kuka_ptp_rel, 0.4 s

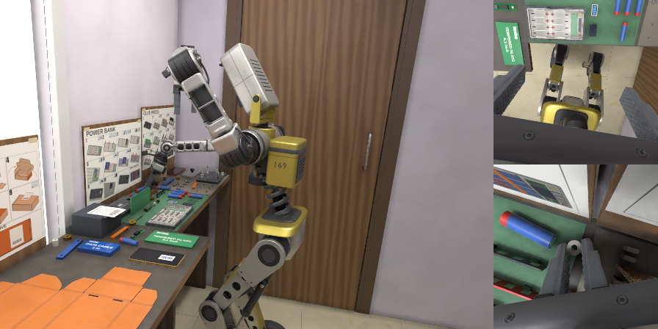R joints 73 19 -78 51 -101 60 168, 650 -107 22, 33 29 -90, 66 -75 0, 15. L joints 152 21 -110 88 -34 99 -118, 335 69 420, 0 0 -100, 0 -100 0, 110. Torso joints 366. Base. Camera -343 1161 515, 34 -91 -23, -93 -37 7

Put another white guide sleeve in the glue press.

R: PTP_REL {A1 2.37, A2 9.84, A3 1.06, A4 13.93, A5 0.87, A6 4.83, A7 3.44}
R: GRIP(9.0)
L: PTP_REL {A1 -0.02, A2 -0.11, A3 0.00, A4 -0.11, A5 0.01, A6 0.02, A7 0.00}
